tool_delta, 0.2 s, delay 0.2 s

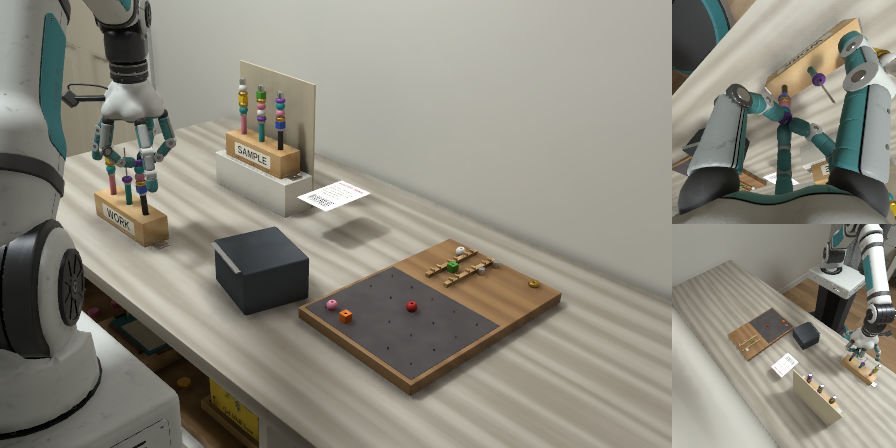R -320 480 1133, 0 100 0, 71 0 70, 12, tips 0 -14 132, 88 -29 145, 8 12 132, -8 11 132, -89 -29 145. Base. Camera 622, 2 46 89, 100 -3 0

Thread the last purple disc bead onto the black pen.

R500500500500500500502t500499501i500500500m501501500r499501500l500500500 B500500500
